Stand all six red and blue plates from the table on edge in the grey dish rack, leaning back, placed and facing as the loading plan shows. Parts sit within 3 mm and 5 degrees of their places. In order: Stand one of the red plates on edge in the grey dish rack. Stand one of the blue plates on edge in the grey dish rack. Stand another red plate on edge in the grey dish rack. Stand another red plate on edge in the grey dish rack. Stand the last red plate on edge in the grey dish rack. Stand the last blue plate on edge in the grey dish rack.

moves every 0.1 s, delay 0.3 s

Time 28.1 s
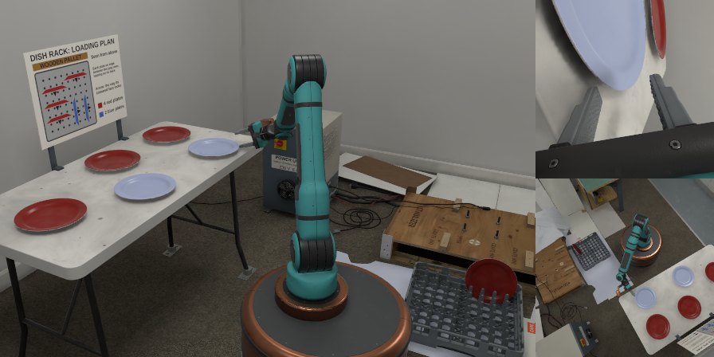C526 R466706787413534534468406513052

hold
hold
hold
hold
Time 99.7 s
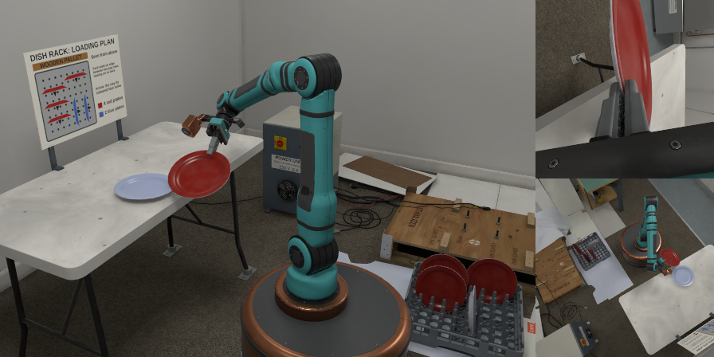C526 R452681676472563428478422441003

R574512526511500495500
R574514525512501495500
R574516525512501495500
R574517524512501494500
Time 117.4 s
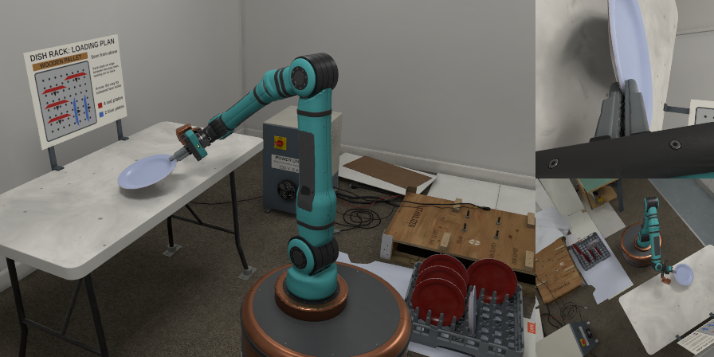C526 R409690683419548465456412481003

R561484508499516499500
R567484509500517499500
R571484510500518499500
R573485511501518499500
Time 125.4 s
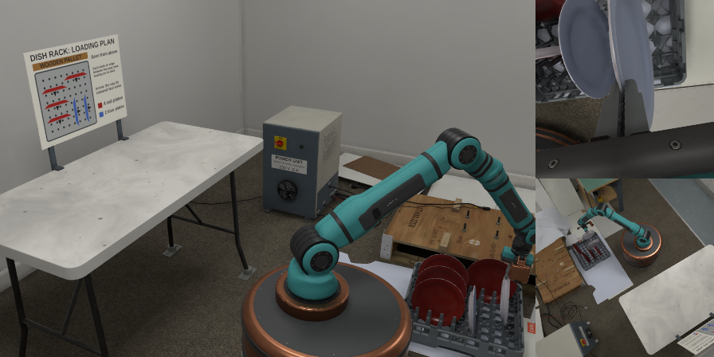C526 R747815671488599505591513460003

R503551499
R503558499501502501500
R500553499500501499500
R498545500499501498500
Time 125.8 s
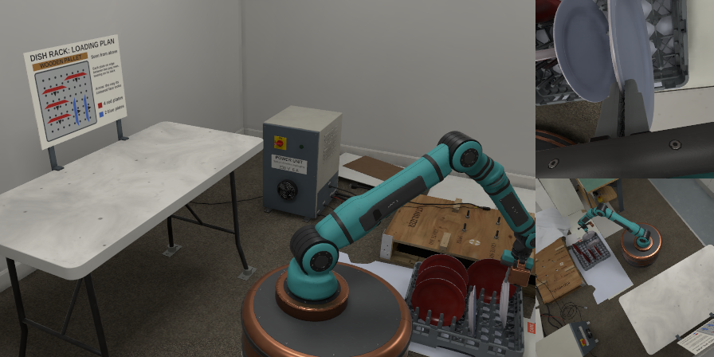C526 R748823671486599506590515459003

R497531501499500497500
R497520501499500497500
R497510501
R497505501499500498540
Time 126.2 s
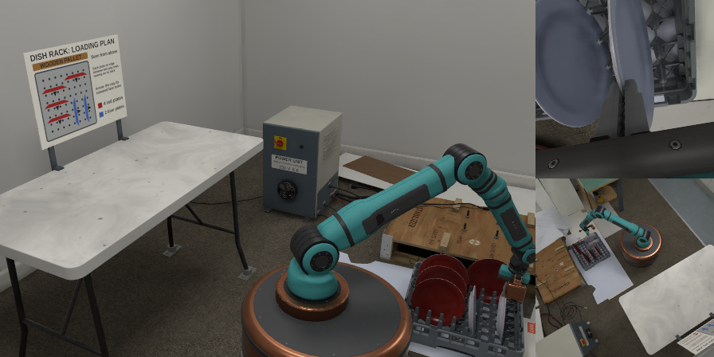C526 R748839671487599506589514458003

R498502501499500499540
R499500500500500499540
R499500500500500500523
hold
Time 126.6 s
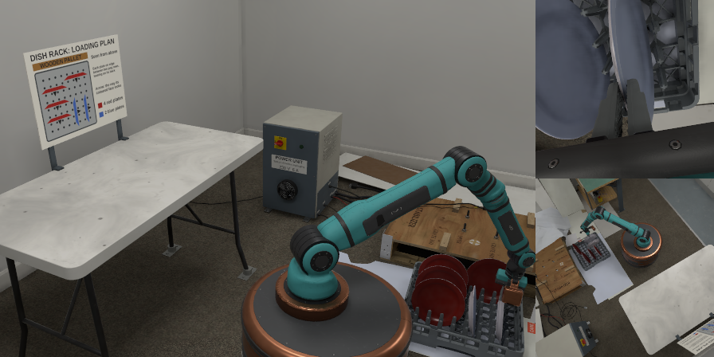C526 R747842671490599505590511458029

hold
R500498500
hold
hold
hold
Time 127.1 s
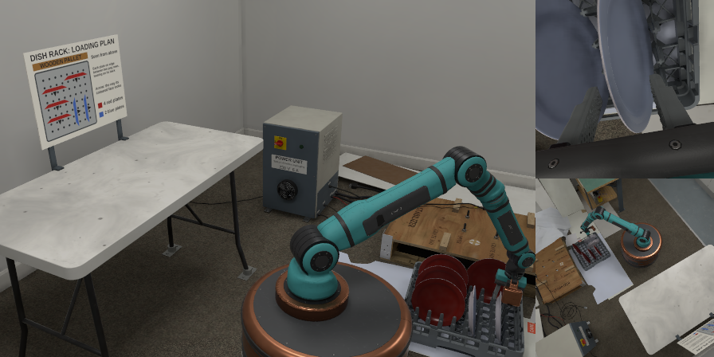C526 R747843671489599505590512458052

R501485499
R502470498
R505450498
R506437497500500500540
R507428497500500500540
R507425496500500500540
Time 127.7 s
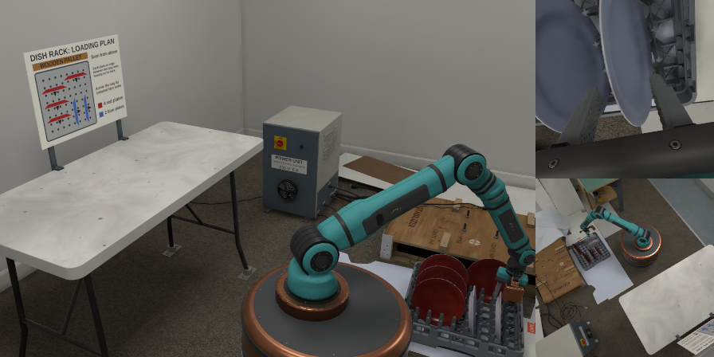C526 R748836671490599505590512458052

R507426497500500500532
R506432497
R505445498
R504459498
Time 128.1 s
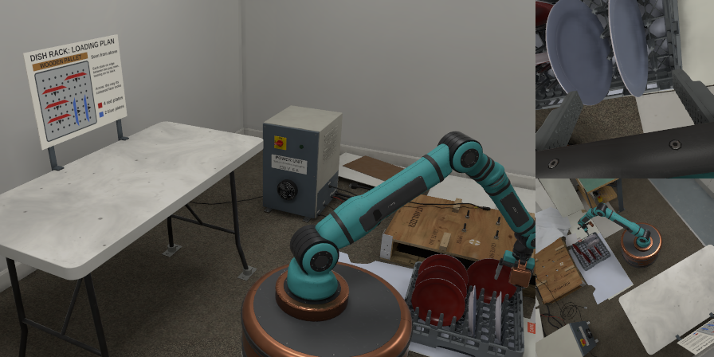C526 R750813670490599505590511458110

R502476499
hold
hold
R499497500
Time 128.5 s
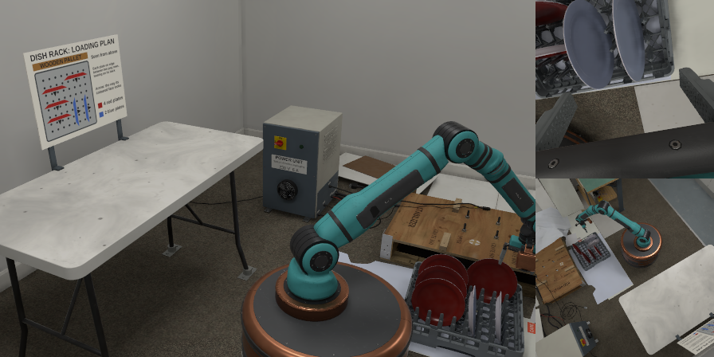C526 R752800669490599505590511458110

hold
hold
hold
hold
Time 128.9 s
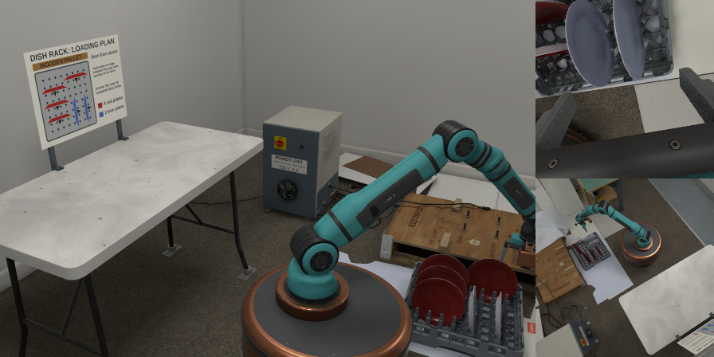C526 R752798669490599505590512458110

hold
hold
hold
hold
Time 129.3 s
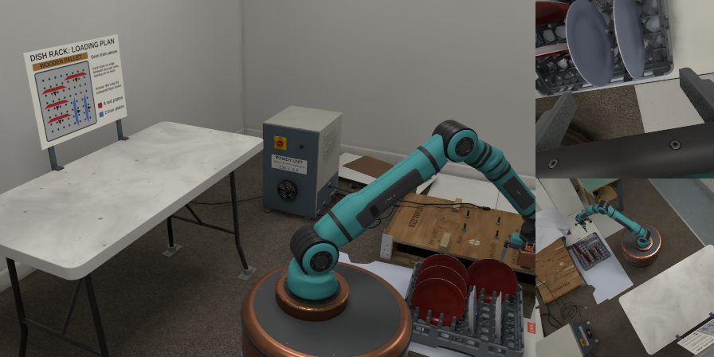C526 R752798669490599505590512458110

hold
hold
hold
hold
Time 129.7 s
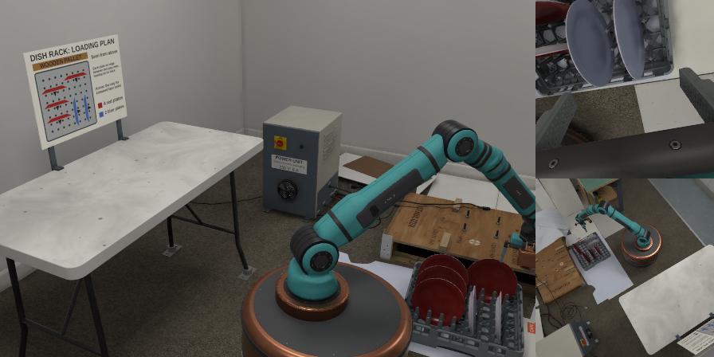C526 R752798669490599505590512458110

done
